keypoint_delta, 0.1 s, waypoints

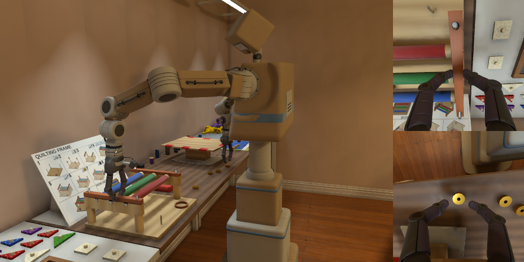R 164 503 1790, 0 100 0, -51 0 -86, 39, tips 0 -28 146, 0 28 147. L -288 414 1056, -2 100 2, -38 1 -93, 13, tips 0 14 145, 0 -15 146. Base. Camera 548, -1 18 98, 100 3 0

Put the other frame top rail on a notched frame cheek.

R500500500502499504498499496t500500500i500500500 L499503500506500512496501488t500474486i500543470 B500500499
